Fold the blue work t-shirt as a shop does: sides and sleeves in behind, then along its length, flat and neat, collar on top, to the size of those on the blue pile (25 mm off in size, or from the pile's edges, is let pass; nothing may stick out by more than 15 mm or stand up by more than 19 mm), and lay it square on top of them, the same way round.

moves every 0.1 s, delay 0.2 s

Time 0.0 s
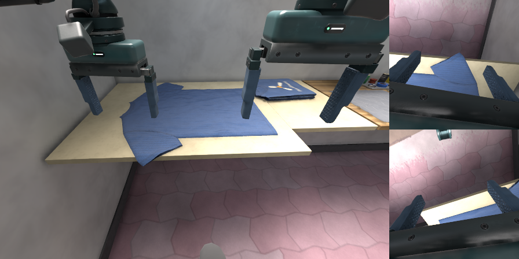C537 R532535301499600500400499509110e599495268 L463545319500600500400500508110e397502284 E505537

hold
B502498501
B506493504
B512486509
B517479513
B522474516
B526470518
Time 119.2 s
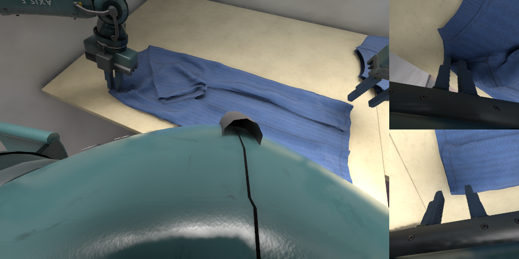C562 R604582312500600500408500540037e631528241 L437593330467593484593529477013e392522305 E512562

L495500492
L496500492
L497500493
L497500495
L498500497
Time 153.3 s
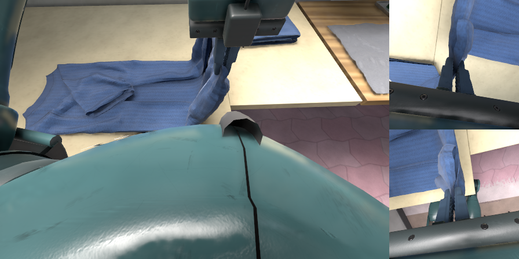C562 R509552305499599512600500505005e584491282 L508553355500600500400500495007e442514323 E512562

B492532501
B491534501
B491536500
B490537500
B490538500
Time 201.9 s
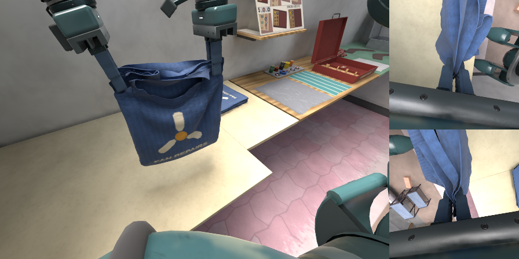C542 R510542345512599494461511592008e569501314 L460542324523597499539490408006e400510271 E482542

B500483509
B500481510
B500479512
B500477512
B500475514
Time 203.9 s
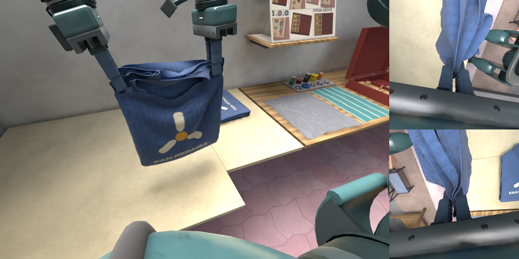C542 R510542345512599494461511592008e569501314 L460542324523597499539490408006e400510271 E482542

B500459522
B500459522
B501459522
B501460522
B501460522
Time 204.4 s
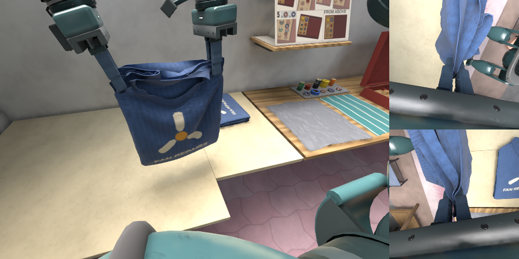C542 R510542345512599494461511592008e569501314 L460542324523597499539490408006e400510271 E482542

B501461521
B501462521
B500463520
B500464520
B500465519
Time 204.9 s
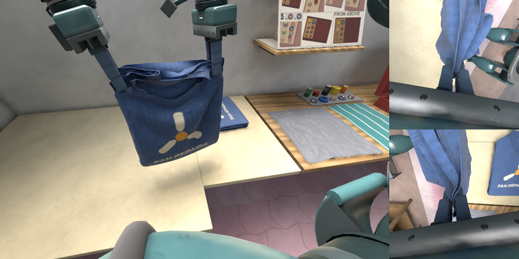C542 R510542345512599494461511592008e569501314 L460542324523597499539490408006e399510271 E482542

B501466519
B501467518
B500469517
B500471516
B500473515
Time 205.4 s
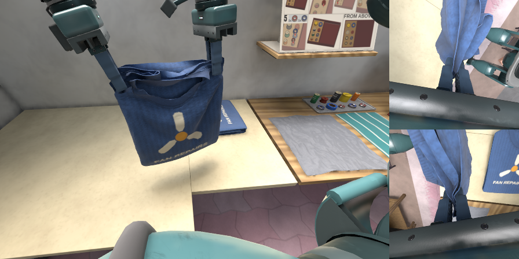C542 R510542345512599494461511592008e569501314 L460542324523597499539490408006e400510271 E482542

B500474514
B500476513
B501478512
B501480510
B500482509
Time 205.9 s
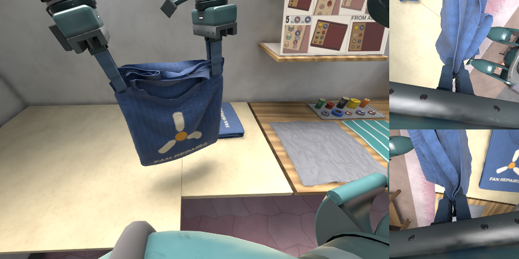C542 R510542345512599494461511592008e569501314 L460542324523597499539490408006e400510271 E482542

B500485508
B500487508
B500489506
B500491505
B500494503
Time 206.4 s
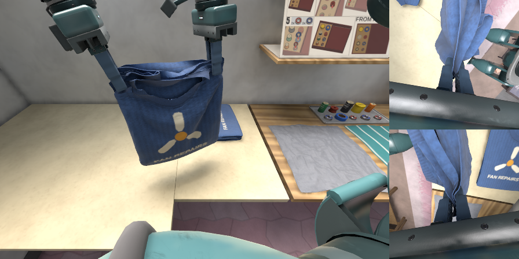C542 R510542345512599494461511592008e569501314 L460542324523597499539490408006e400510271 E482542

B500496502
B500498502
B503495507
B508488516
B513479526
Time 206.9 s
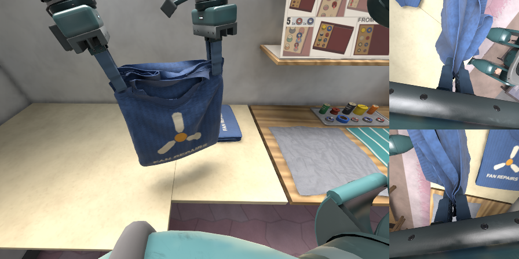C542 R510542345512599494461511591008e569501314 L460542324523597499539490408006e400510271 E482542

R501501502500500501500 B517473534
B518472536
B516474533
B512480526
B507488516
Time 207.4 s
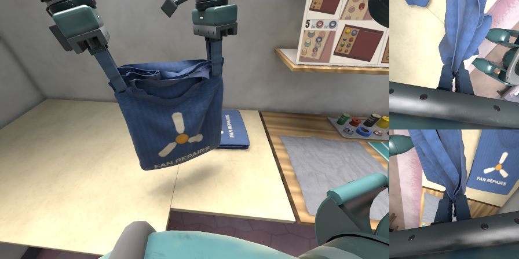C542 R510542345512599494461510592008e569501314 L460542324523597499539490408006e399510271 E482542

R500499499
B500500500
B501500501
B502498503
B502497504
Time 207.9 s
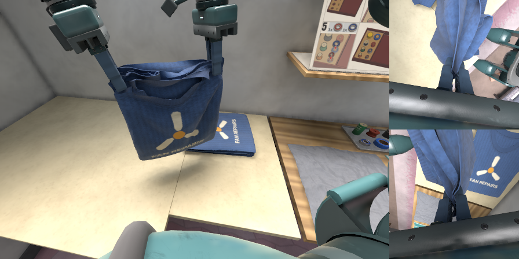C542 R510542345512599494461510592008e569501314 L460542324523597499539490408006e400510271 E482542

B502496505
B503495506
B503494507
B504494507
B504494508
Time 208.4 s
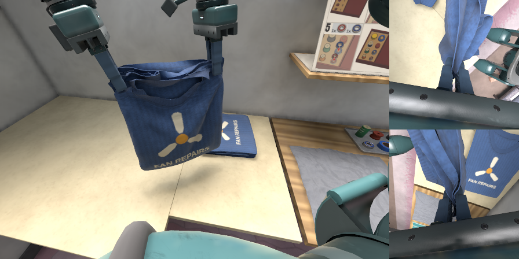C542 R510542345512599494461510592008e569501314 L460542324523597499539490408006e400510271 E482542

B504493509
B504492510
B505492511
B506492511
B506491511
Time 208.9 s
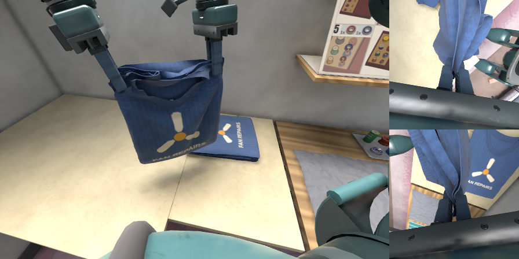C542 R510542345512599494461510592008e569501314 L460542324523597499539490408006e400510271 E482542

B505491511
B505491512
B506491512
B506490512
B506490512
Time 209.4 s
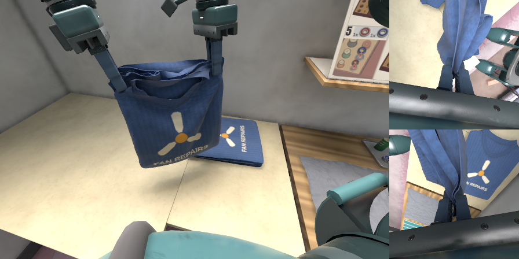C542 R510542345512599494461510592008e569501314 L460542324523597499539490408006e399510271 E482542

B506491512
B505491512
B505491511
B505492511
B505492510
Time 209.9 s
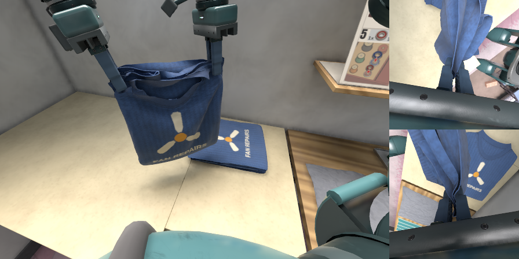C542 R510542345512599494461510592008e569501314 L460542324523597499539490408006e400510271 E482542

B505492510
B505493509
B504494509
B503494508
B503495507
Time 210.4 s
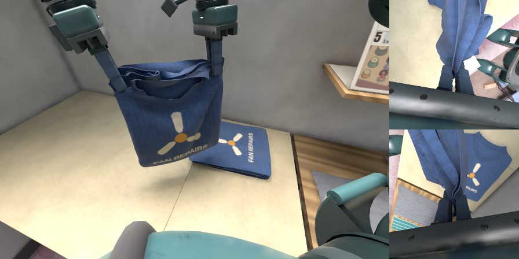C542 R510542345512599494461510592008e569501314 L460542324523597499539490408006e400510271 E482542

B503495505
B502496505
B502497504
B502498503
hold
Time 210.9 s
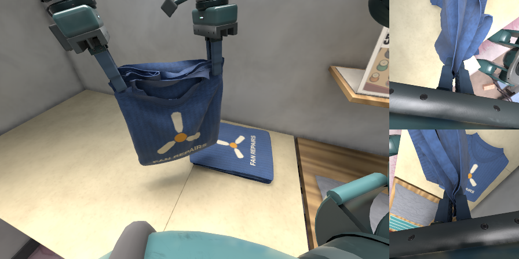C542 R510542345512599494461510592008e569501313 L460542324523597499539490408006e400510271 E482542

hold
hold
hold
hold
hold
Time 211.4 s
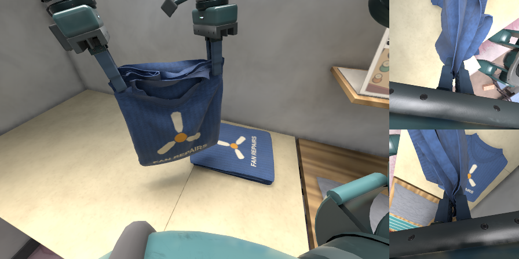C542 R510542345512599494461510592008e569501314 L460542324523597499539490408006e400510271 E482542

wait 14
R501500500 L501500500
R502500501500499500500 L502500500500499500500
R503500502499498500500 L504500500499498500500
R504500504499498499500 L506500500499498499500
R506500505499497499500 L508500501499497499500
R508500505499496499500e501498498 L510500501498497499500
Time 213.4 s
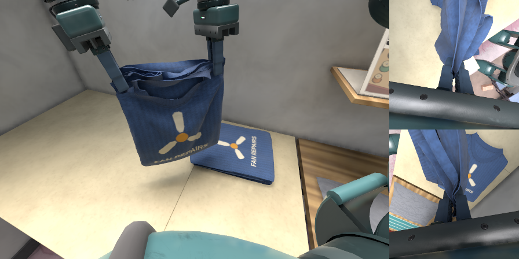C542 R511542346512599493460511591008e570501314 L461542324523597499540489409006e400510271 E482542

R510500507498496499500e501496497 L512500501498496499500
R511500508498496499500e500496498 L514500500498496499500
R512500509497495498500 L516500501497495498500
R514500510497494498500 L519500501497494498500
R516501511497494497500 L521500501497494497500
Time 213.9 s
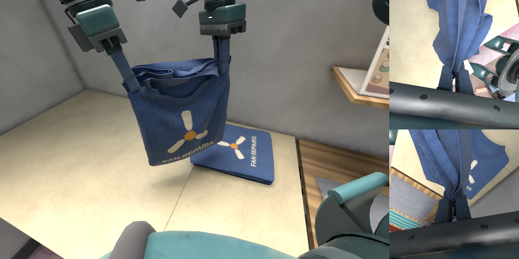C542 R516542349514599491454515588008e570500313 L468542324525597497545485412006e404509273 E482542

R517501512497494497500e499500500 L523501501497493497500
R518501512496493497500e497496498 L525501502496492497500
R519501513496492496500e496498500 L528501502496492497500
R521501514496491496500e497503503 L530501501496492496500
R522502514495491496500e497505504 L531502501496491495500
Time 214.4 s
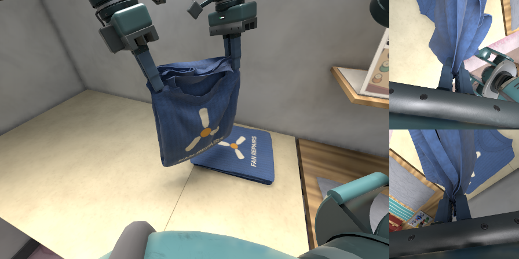C542 R525542355520597487445522581008e570501314 L480542325531595494555477420006e410509277 E482542

R523502514495491495500 L532502502496491495500
R523502514496491494500 L533502502495491495500
R522502514496491495500e493499501 L534502501495491495500
R522502513495491495500e492496500 L533502501496491495500
R521501512496490494500e492497500 L533501501496491494500
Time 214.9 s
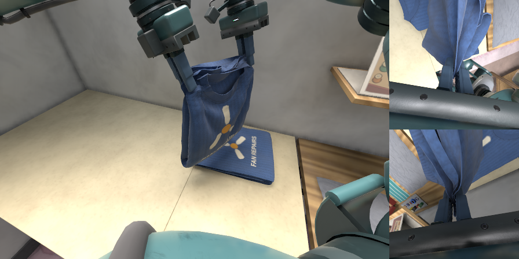C542 R536544363531594483436534569008e568503315 L497544326540591492565466432006e420510282 E482542

R521502511496490494500e494500502 L533502501496491494500
R521502511496491494500e494501502 L533502501496491494500
R521502511496492494500e495502503 L533502501496491494500
R520503510496491494500 L533503500497491493500
R520503509496491493500 L533503501497491493500
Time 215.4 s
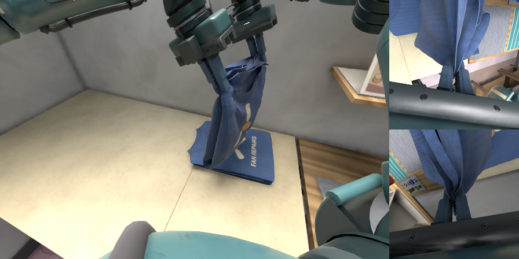C542 R548545370543588483429545554008e564502316 L515545327550586493571455446006e429511285 E482542

R521503509496491493500 L532503501497491493500
R520503509496491493500 L532503501496491493500
R520504508497492493500 L532504500497492493500
R519504507497492493500 L532504500497492493500
R518504507497492493500 L530504501497492493500
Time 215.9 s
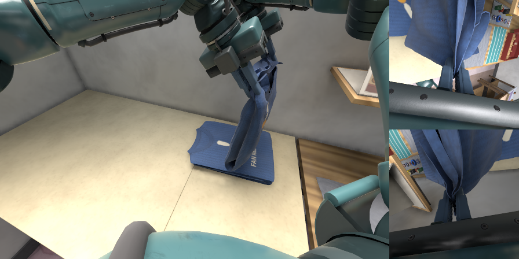C542 R558547375556581485428557539008e564505317 L532547327561579497572443461006e437514287 E482542

R517504506497492493500 L528504501498492493500
R515503505498493494500 L525503500498493494500
R514503504498494495500 L523503500498494494500
R512503504498495495500 L522503500499495494500
R511503503498495495500 L519503500499495495500
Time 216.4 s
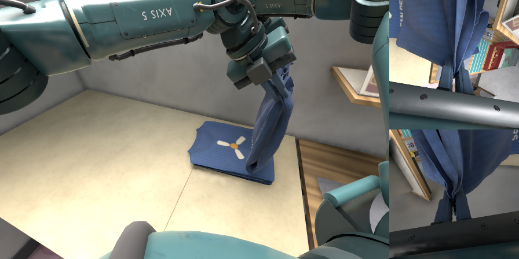C542 R568549378567573489431567527008e566506317 L548549328570571502569433473006e445517288 E482542

R510502502499495496500 L517502500499495496500
R509502502500496496500 L515502500499496496500
R507502502499497497500e506505501 L513502500499497496500
R506502502499497497500e507507502 L510502501499497497500
R505501501499498497500 L508501500499497498500
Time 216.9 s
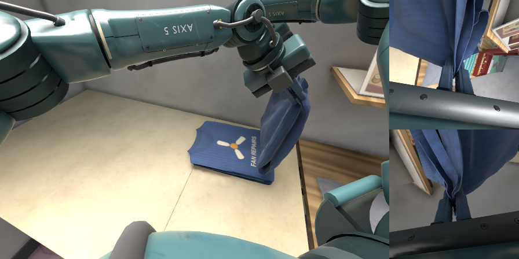C542 R573550380574567494435573520008e568506317 L557550328575565507565427479006e450518289 E482542

R504500500 L507501499500498498500
R502500500500499499500 L504500500500499498500
R501501501500499499500 L502500500
hold
hold
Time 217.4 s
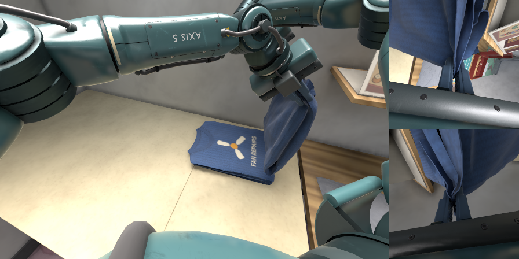C542 R575551380576565495437575518008e570508317 L561551328577563509563425482006e452519289 E482542

hold
hold
hold
hold
L500500500
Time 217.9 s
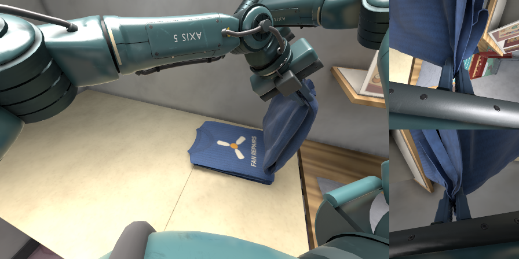C542 R575551380576565495437575518008e570508317 L561551328577563509563425482006e452519289 E482542

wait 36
R501500500 L501500500
R502500499499499499500 L502500500499499499500
R504500499499499498500 L503500499499499498500
R505499499499499497500 L505500498499500497500
R506500499499499496500 L507500498500500496500
R508500498499499496500 L508500498499499495500
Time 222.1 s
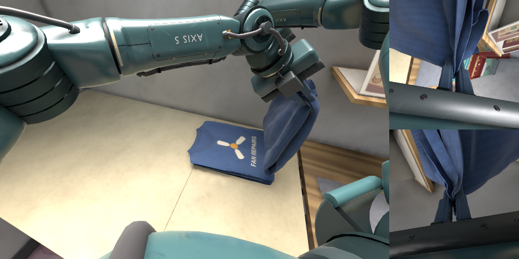C542 R577551380577563495438577517008e571508317 L562551328578562509562423483006e452519289 E482542

R509500498499500496500 L508500498499499495500
R509500498499500496500 L508500498499500496500
R507501498499499496500 L508500498499500496500
R506500498499499496500 L506500499499499497500
R504499499 L504500499500499498500
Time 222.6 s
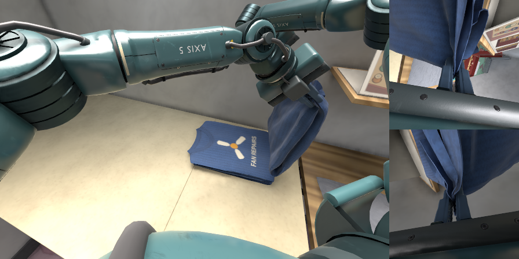C542 R581551379581558495443581515008e572508317 L566551327583556509556419485006e453522289 E482542

L502500499500500498500
R500500500500500499500
hold
R500500500
hold
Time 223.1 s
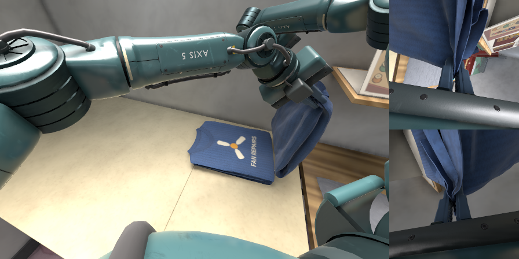C542 R582551379583555495446583514008e573508317 L568551326584553509554417486006e454524290 E482542

R500500500 L500500500
R500504500e500504500 L500504500e501501499
R500512500e500512500 L500512500e501509499
R500520500e500519500 L500519500e500518500
R500522500e500521500 L500522500e500522500
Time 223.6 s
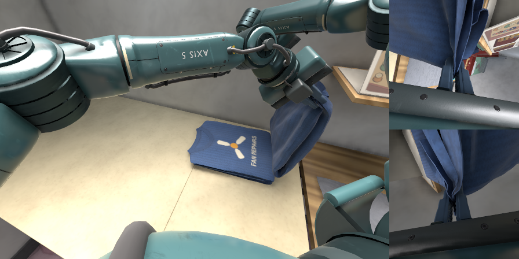C542 R582551379583555495446583515008e573507317 L568551326584553509554417485006e454523290 E482542

R500519500e500520499 L500520500e500521500
R500512500e500514499 L500512500e500514500
Le500505500
hold
hold
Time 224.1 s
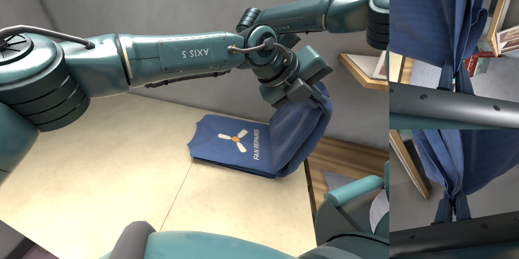C542 R582551379583555495446583514008e573508317 L568551326584553509554417485006e454523289 E482542

hold
hold
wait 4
R499500500 L499501500
R498500501 L497501500500500501500
R496501502 L495501501
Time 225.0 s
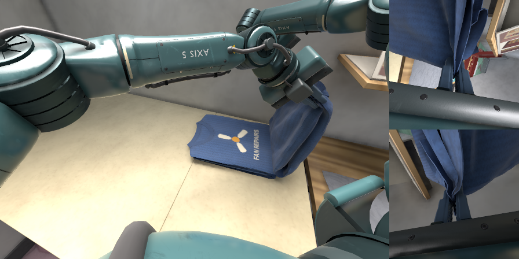C542 R582551379583555495446583514008e573508317 L568551326584553509554417485006e454523289 E482542

R494502502 L494502502
R491503502501500501500 L492504503
R489504503 L490504503501500501500
R488505504500500501500 L487505504501500502500
R486506504500500502500 L485506504
